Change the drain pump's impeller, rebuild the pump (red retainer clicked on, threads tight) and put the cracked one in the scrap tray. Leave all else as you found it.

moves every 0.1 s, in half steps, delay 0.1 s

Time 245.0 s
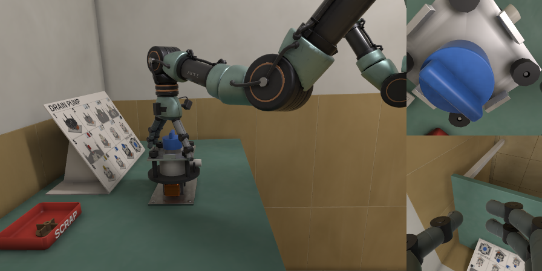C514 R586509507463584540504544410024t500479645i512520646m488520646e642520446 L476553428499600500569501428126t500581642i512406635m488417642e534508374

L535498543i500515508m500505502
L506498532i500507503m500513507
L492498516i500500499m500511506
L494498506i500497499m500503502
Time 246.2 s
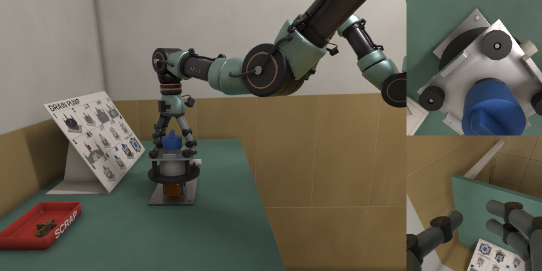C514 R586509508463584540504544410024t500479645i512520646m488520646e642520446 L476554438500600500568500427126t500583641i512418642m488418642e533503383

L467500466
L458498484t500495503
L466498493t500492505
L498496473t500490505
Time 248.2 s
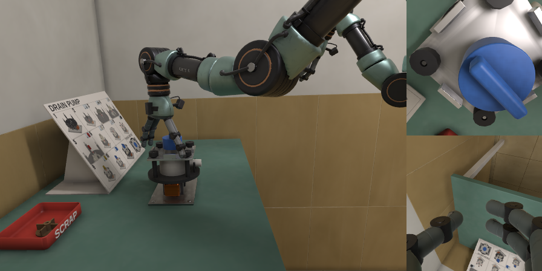C514 R586509508463584540504544410024t500479645i512520646m488520646e642520446 L469554430500600500569500427126t500584641i512418642m488417642e529503377

L551496517t500502499
L558498543i500507504
L556500546i500513508
L516502554i500515508m500504501
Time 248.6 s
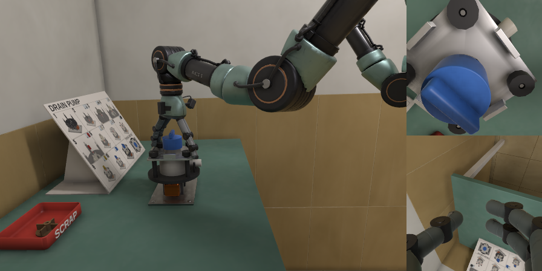C514 R586509507463584540504544410024t500479645i512520646m488520646e642520446 L478553429498600500570501429126t500583641i512407636m488414640e536508375

L476502554i500510505m500512506
L466498514i500501501
L477500472i500497499m500502501
L479500459m500499500
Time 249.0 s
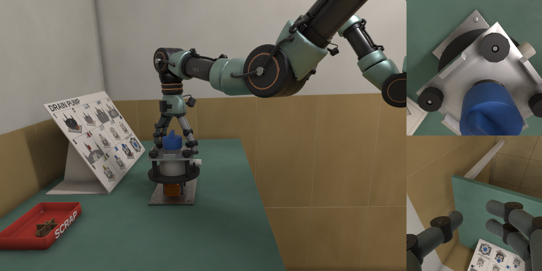C514 R587509508463584540504544410024t500479645i512520646m488520646e642520446 L476554438500600500569500427126t500584641i512421643m488418642e533503383

L467500463
L456498480
L463498491t500493504
L495498471t500491505
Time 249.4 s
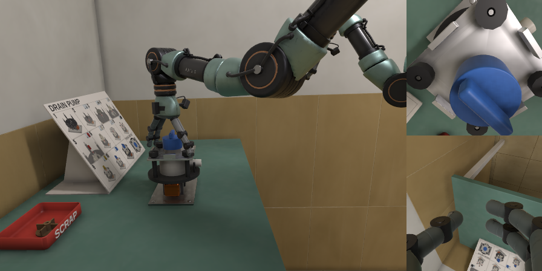C514 R587508508463584540504544410024t500479645i512520646m488520646e642520446 L472554432500600499570499428126t500590637i512418642m488417642e530502379

L533496450t500492504
L551494475t500498501
L549494519t500501499
L558500543i500506503
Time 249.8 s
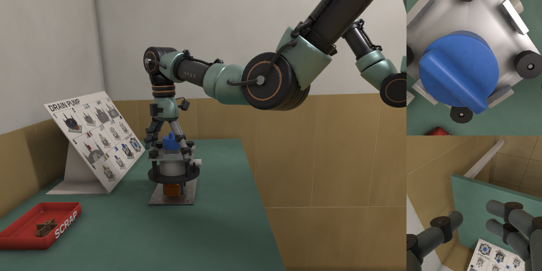C514 R586509508463584540504544410024t500479645i512520646m488520646e642520446 L473553426499600500569501428126t500581642i512412639m488417642e532508372

L560500547t500502499i500513507
L540500549i500516508
L526496556i500518509m500504502
L516486536i500509504m500510505
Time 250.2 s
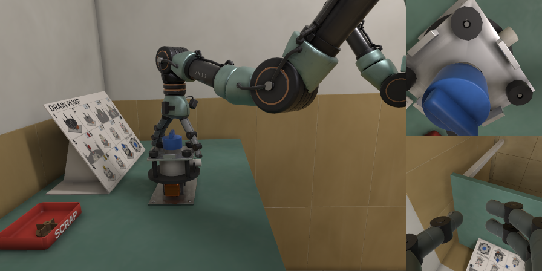C514 R585509507463584540504544410024t500479645i512520646m488520646e642520446 L480553433499600501572501431126t500584640i512413639m488409637e537508378

L503472514i500499500m500506503
L497472498i500496499m500502501
L494472494i500496498m500499500
L498482496i500498499
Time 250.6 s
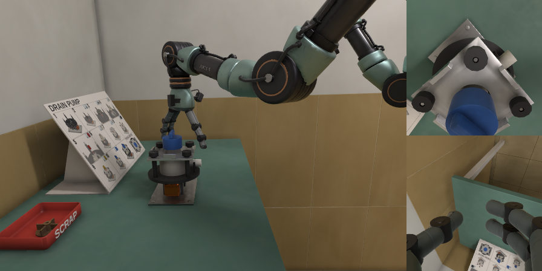C514 R587509508463584540504544410024t500479645i512520646m488520646e642520446 L482549438499600500569500427126t500584640i512420643m488419642e537506382

hold
hold
hold
hold
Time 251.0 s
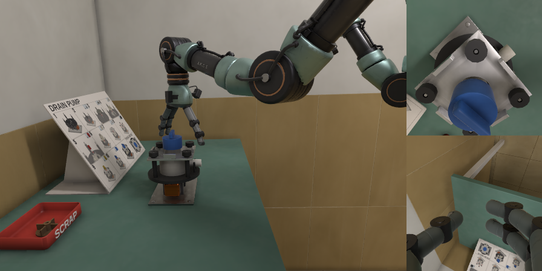C514 R586509508463584540504544410024t500479645i512520646m488520646e642520446 L481547438500600500568500427126t500584641i512418642m488417642e536505382

hold
L500472496508500503500
L503444495517500503500
L508426484521500504500
